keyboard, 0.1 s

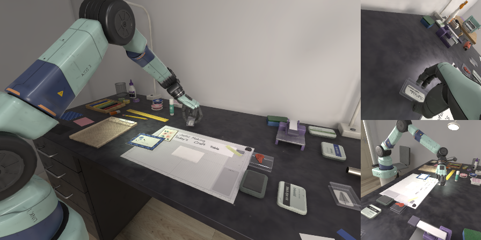R 49 367 803, 0 100 0, 98 0 -17, 33, tips 15 20 124, 23 69 125, 6 69 125, -10 43 56, -22 42 51. Camera 404, -1 41 91, 100 2 0

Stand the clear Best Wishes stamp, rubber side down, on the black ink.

> d8 r7 s17 e1 x15
